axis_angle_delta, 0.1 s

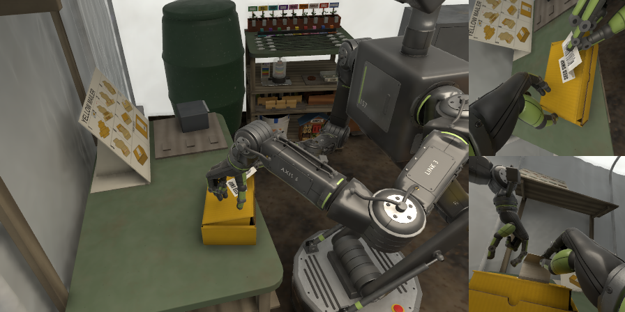R 460 10 932, 89 35 -28, 37 -22 90, 0, tips 15 39 125, 17 49 125, 6 45 63, -10 43 56, -22 42 51. L 534 116 912, 4 21 -98, -50 85 17, 50, tips 15 -14 124, 24 -79 126, 6 -79 125, -10 -40 67, -22 -39 59. Base. Camera 639 728 1504, -15 -79 -59, -98 22 -3

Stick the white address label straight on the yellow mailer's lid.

right position: 0.0 0.0 0.0; rotation: 0.11 -0.95 -0.31 0.1; gripper: 0.0; thumb: 0.2 1.4 -0.5; index: 0.2 -1.2 -0.5; middle: 0.0 0.0 0.0; ring: 0.0 0.0 0.0; little: 0.0 0.0 0.0
left position: -0.5 -1.7 -0.6; rotation: -0.02 0.02 -1.00 2.8; thumb: 0.0 0.0 0.0; index: 0.0 0.0 0.0; middle: 0.0 0.0 0.0; ring: 0.0 0.0 -0.1; little: 0.0 0.0 0.0
base: 0.0 0.0 0.0
